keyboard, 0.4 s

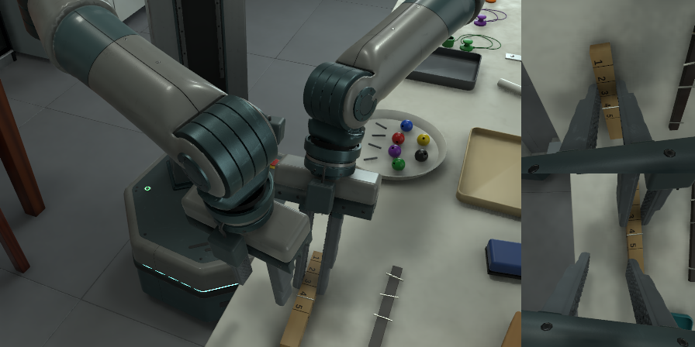R -4 542 419, 11 98 19, 84 1 -54, 47. L 62 597 466, -11 94 -32, 94 0 -34, 21. Camera 619, -1 65 76, 100 1 0

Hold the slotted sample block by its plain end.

R> d1 f4 w1 L> a6 w11 e5 x10
